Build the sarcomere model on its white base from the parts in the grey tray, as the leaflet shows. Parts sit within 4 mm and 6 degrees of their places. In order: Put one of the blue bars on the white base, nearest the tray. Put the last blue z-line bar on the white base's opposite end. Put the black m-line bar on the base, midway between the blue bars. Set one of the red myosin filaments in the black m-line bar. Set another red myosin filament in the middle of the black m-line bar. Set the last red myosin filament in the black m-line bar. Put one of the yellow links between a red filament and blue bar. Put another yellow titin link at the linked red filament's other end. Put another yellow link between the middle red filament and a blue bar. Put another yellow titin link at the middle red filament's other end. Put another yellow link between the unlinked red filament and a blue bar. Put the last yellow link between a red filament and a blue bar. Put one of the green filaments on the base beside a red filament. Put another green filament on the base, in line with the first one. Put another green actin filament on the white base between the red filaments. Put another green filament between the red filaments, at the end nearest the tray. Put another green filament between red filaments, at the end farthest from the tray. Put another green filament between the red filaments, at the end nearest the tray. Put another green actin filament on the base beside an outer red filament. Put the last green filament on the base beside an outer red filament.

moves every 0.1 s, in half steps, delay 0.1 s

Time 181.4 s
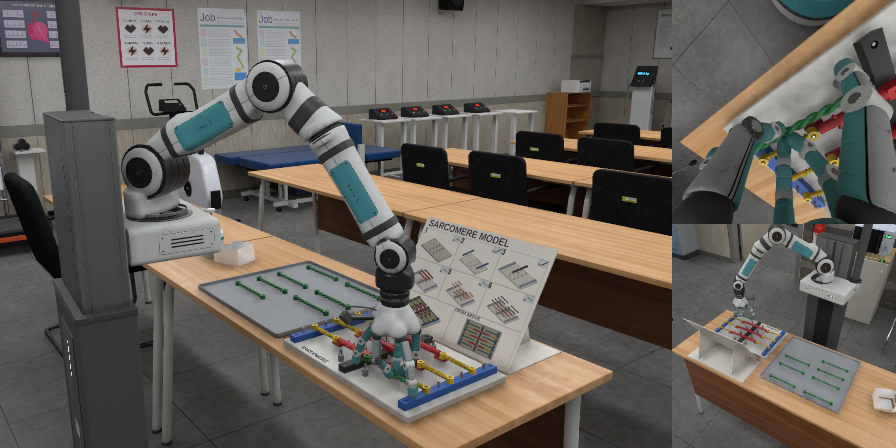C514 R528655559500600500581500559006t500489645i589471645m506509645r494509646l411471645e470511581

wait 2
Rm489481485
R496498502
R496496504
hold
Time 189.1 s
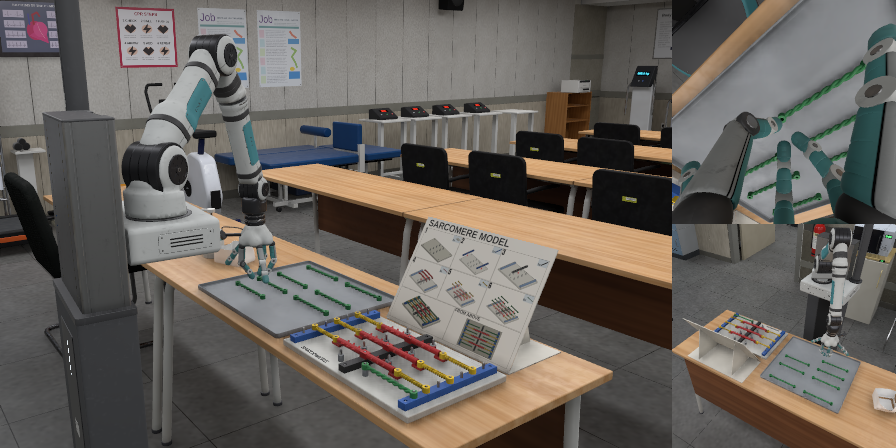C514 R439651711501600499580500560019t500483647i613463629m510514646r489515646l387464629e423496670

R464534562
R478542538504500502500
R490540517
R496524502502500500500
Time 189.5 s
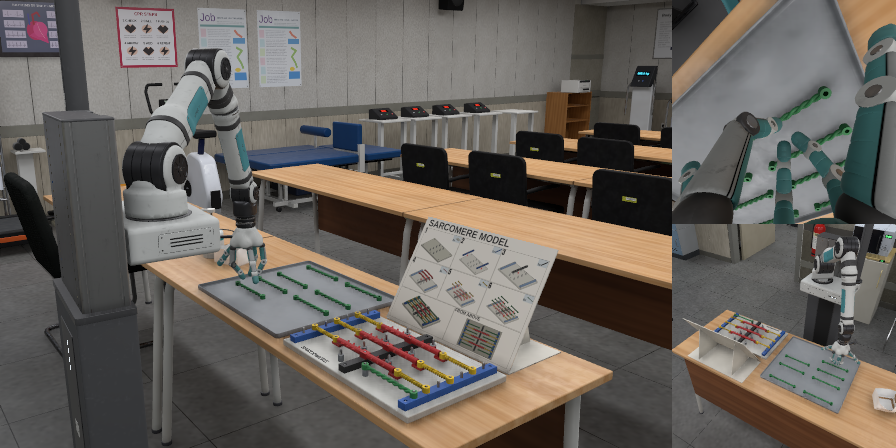C514 R431657725500600499580500559019t500483647i613463629m510514646r489515646l387464629e418505679

hold
hold
hold
hold
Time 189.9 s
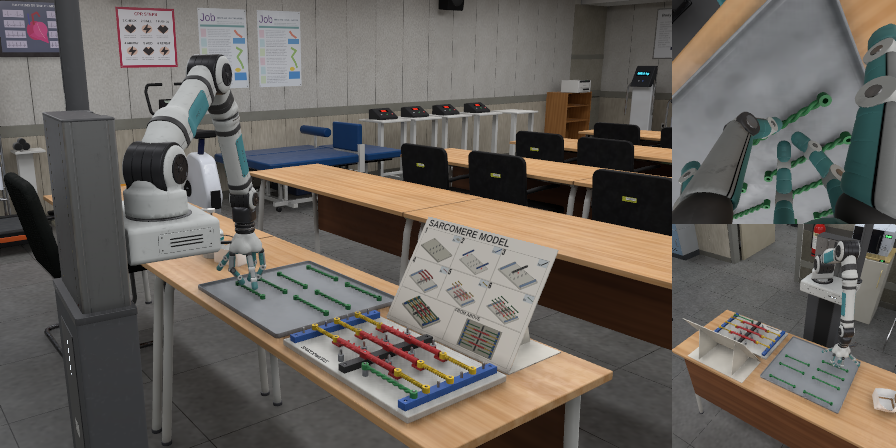C514 R430661726500600500580500560019t500483647i613463629m510514646r489515646l387464629e418507681

hold
R502498496
hold
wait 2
R502510498
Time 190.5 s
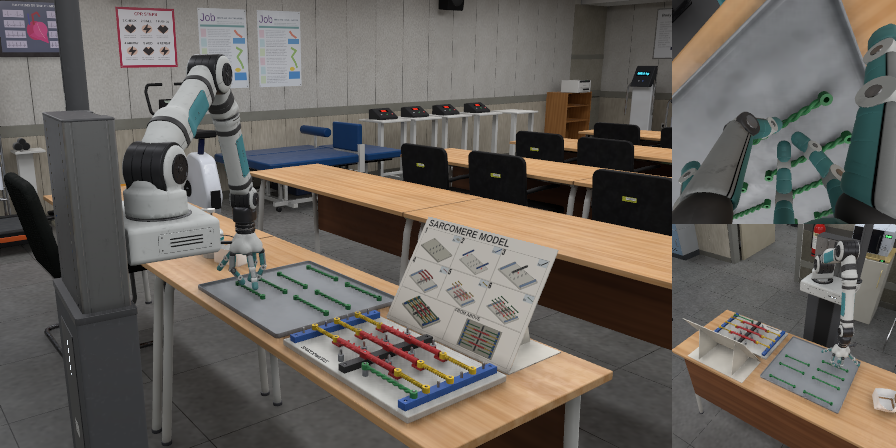C514 R431661725500600500580500559019t500483647i613463629m510514646r489515646l387464629e419507680

R504524498
R502526498
R500520496
hold
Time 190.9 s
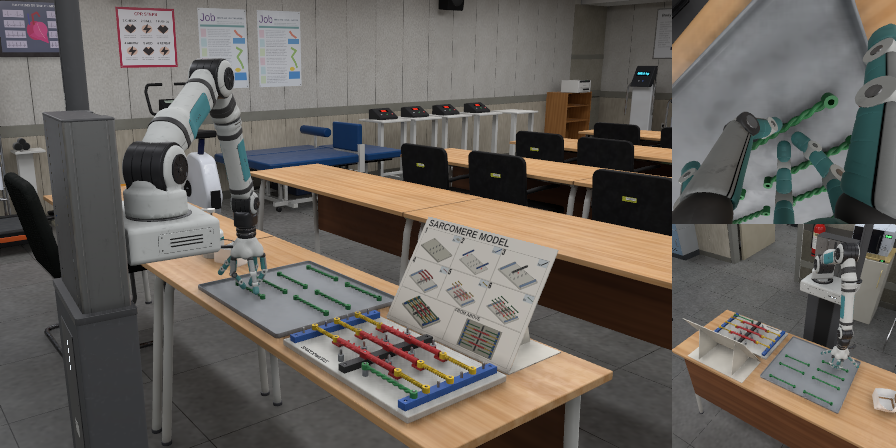C514 R431665725500600500580500559019t500483647i613463629m510514646r489515646l387464629e419510682

R500502498
hold
hold
Rt500502500m499499500r501499500
Rt500506500m497496500r503496500
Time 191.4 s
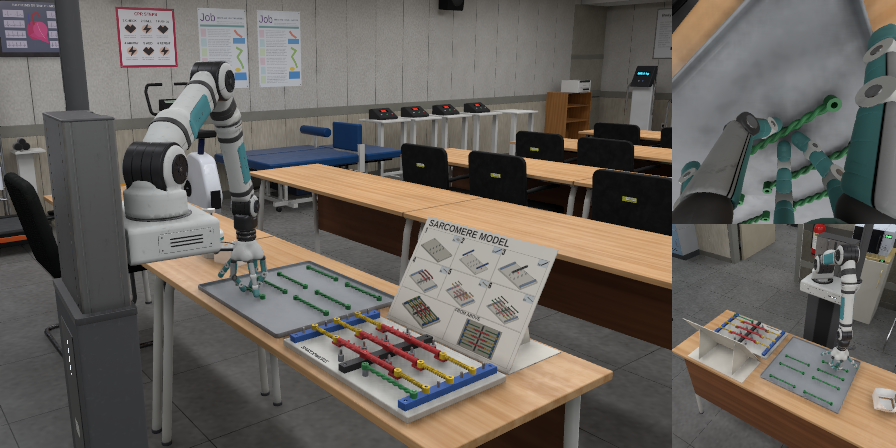C514 R431666725500600500580500559019t500483647i613463629m510514646r489515646l387464629e420511683

hold
Rt500505500m497496500r503496500
Rt500501500m500499500
Rt500513492i497501503m493491494r506491494l502501502
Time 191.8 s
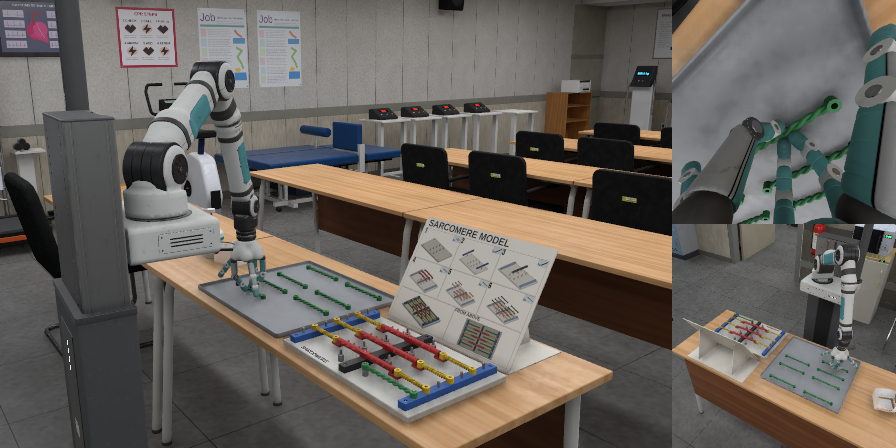C514 R431666725500600500580500559011t500487648i613463629m508511647r492512647l387464629e420511683

Rt500523483i494502505m488483486r512484486l506502505
Rt500525482i494502505m487482485r512482485
R500494498t500523484i494502505r511483487l506502505
R500484498t500524483i494502505m488481485r511482486l506502505
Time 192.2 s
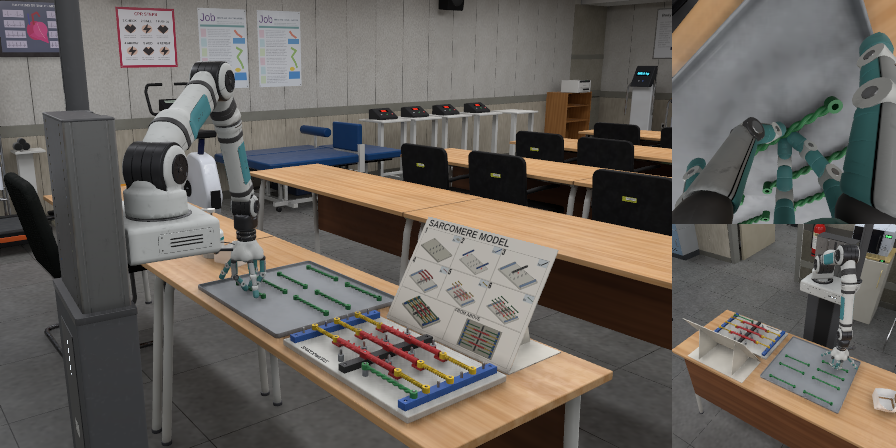C514 R431666725500600500580500559007t500490646i608465633m507510646r494510645l392465634e420511683

R500470496t500524482i494502505l506502505
R503450490i494502504l506502504
R508436479i494502504r512481486l506502504
R522436456i494502504m488480485l507502504
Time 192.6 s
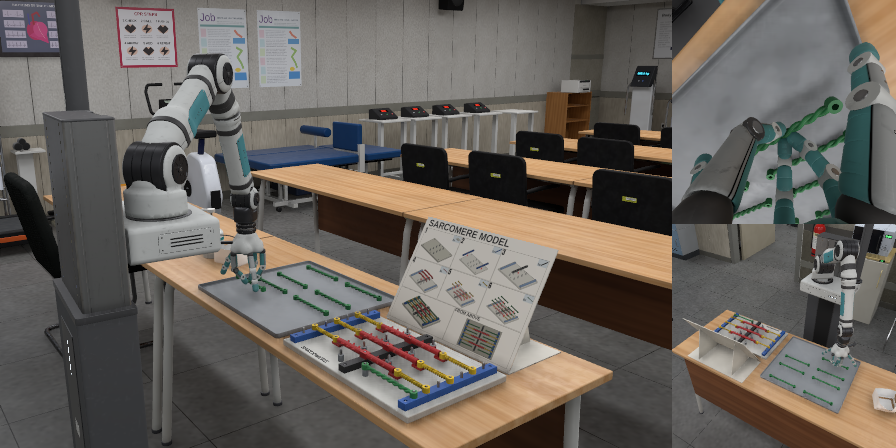C514 R432659724500600500580500559007t500490646i601467639m506510646r494510645l399468639e419507680

R533448429i493502504l507502504
R542468412i493502504r511481485l506502504
R545486405l506502503
R547496401i495502502
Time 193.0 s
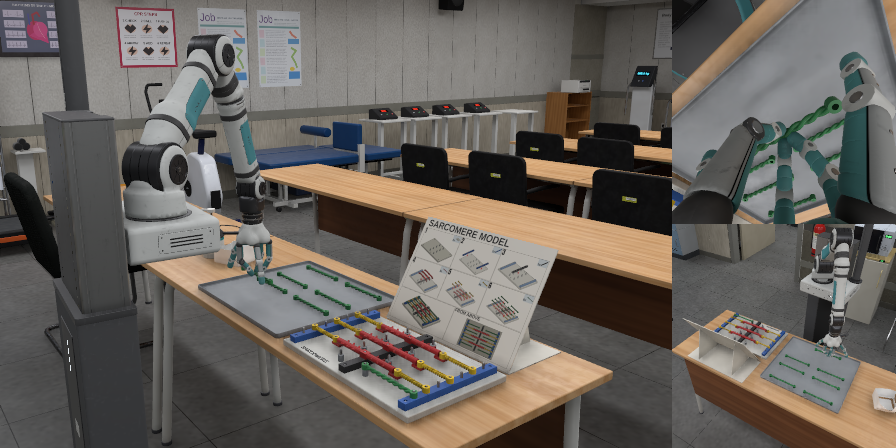C514 R439650709500600501580500560006t500490646i593469643m507510646r494510646l406470643e422495670

R549498401t500524483m489481485r511482486l502500501
R549498401l502500500
R547498401
R547498401
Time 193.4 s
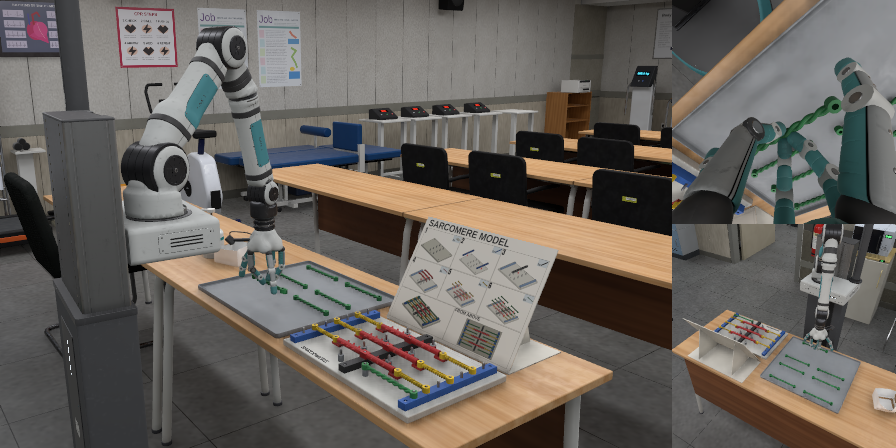C514 R450650689500600501580500560006t500490646i589471645m507510646r494510646l410471645e431491661

R547498401
R547498401
R547500401t500523483m490481486r510482487
R549500401
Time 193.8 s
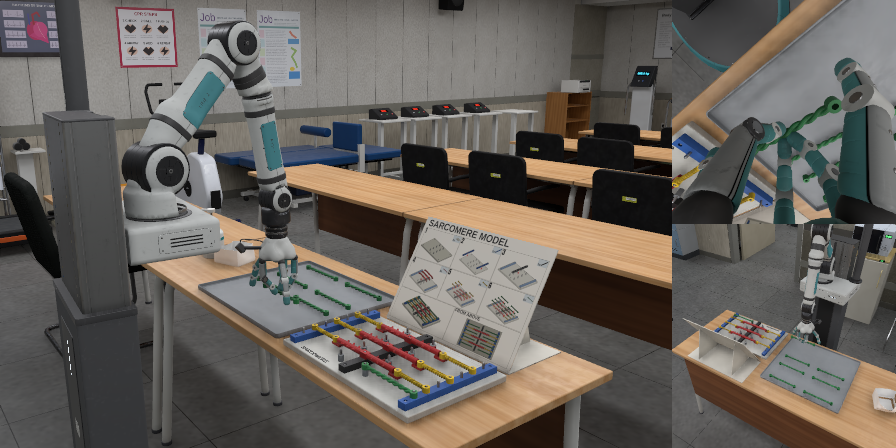C514 R461650668500600501580500560006t500490646i589471645m507510646r494510646l411471645e440489650

R549498401
R547498401
R549498401
R549500401
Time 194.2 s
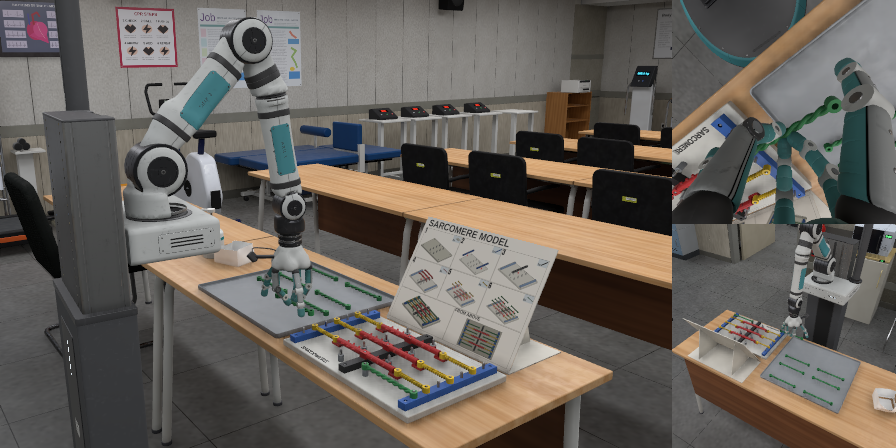C514 R471650647500600501580500560006t500490646i589471645m507510646r494510646l411471645e449488637

R549500401
R549500403498502500500
R547502407
R540508416r509481486
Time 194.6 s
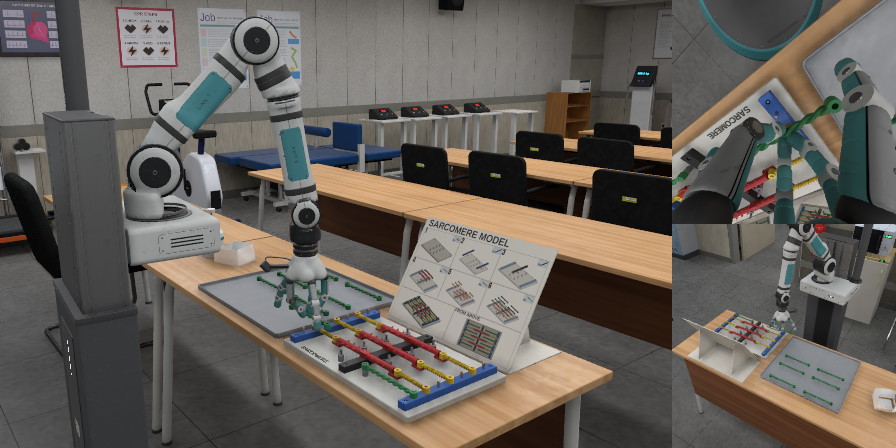C514 R482650627500600501581500559006t500490646i589471645m507510646r494510646l411471645e455489623

R534512430
R524518452
R515520470
R507514487
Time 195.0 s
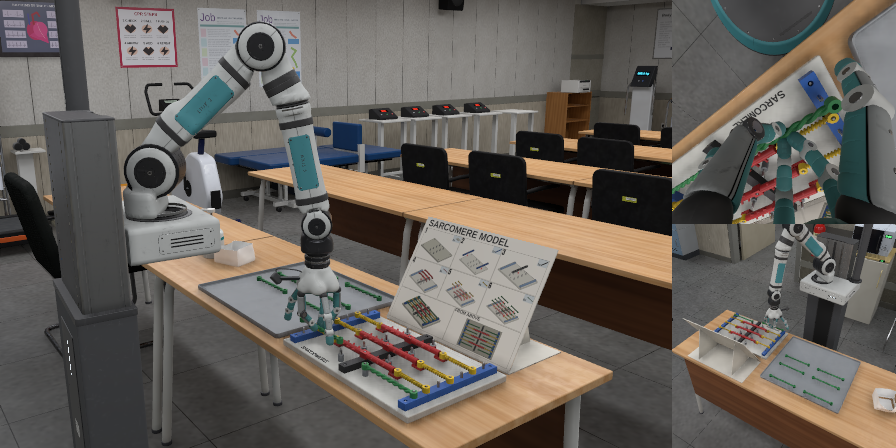C514 R488653614500600500581500559006t500490646i589471645m507510646r494510646l411471645e460492613

hold
hold
hold
hold
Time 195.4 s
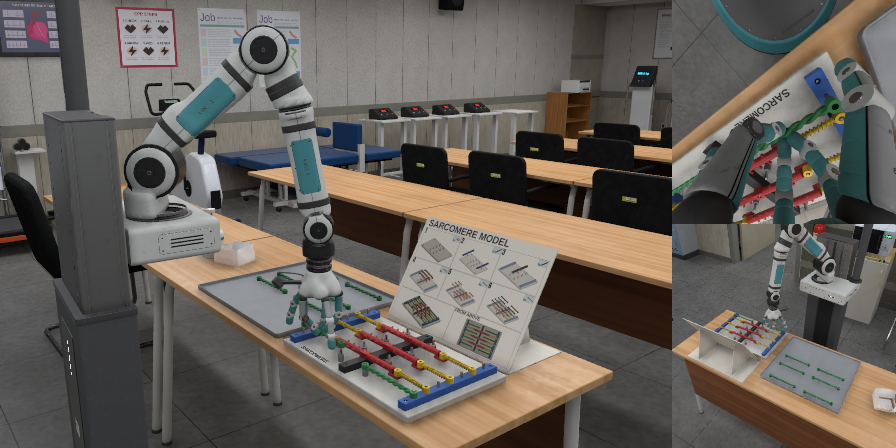C514 R489654613500600500581500559006t500490646i589471645m507510646r494510646l411471645e462494612

hold
R496500500
Rm491480485
hold
hold
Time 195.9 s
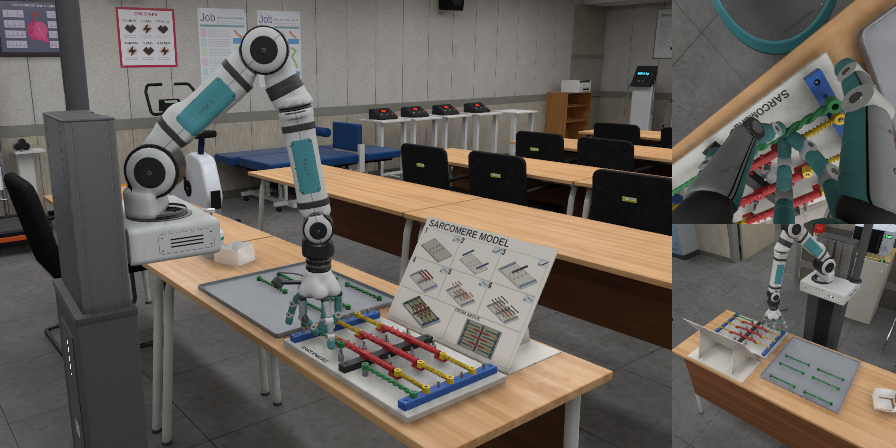C514 R489655613500600500581500559006t500490646i589471645m507510646r494510646l411471645e462494612

Ri514495491m491480486r508481487l485496491
Rt500524483i517494490l482495489
Ri517494489l483495489
Ri513496490l487496490
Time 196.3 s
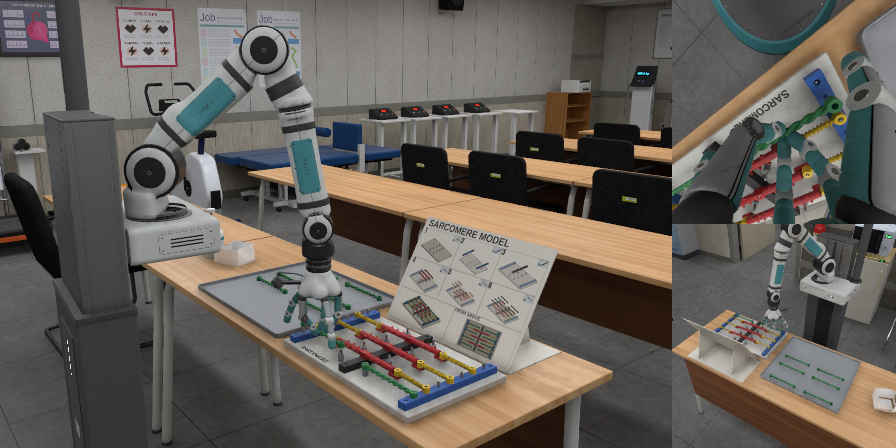C514 R489655613500600500581500559006t500489646i599468639m507509645r493509645l401468639e462494612

hold
hold
hold
hold
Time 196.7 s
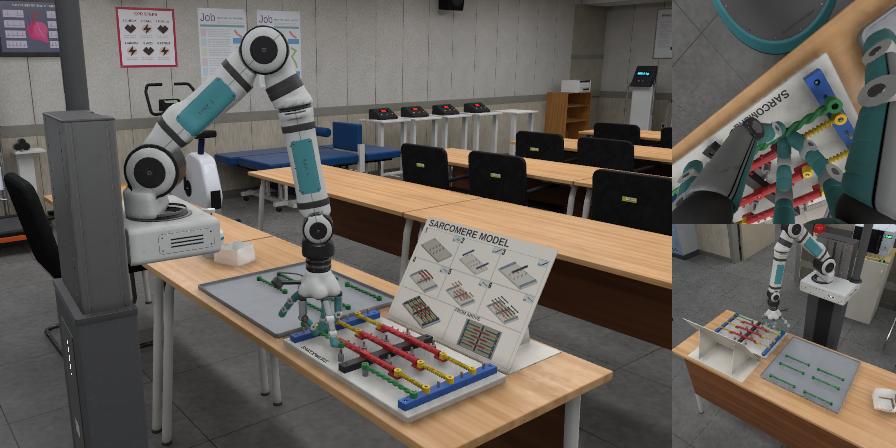C514 R489655613500600500581500559006t500489646i611464630m507509646r493509645l389464630e462494612

hold
R498500498
R498502498498500502500
R498508498
R498514500
R498518500
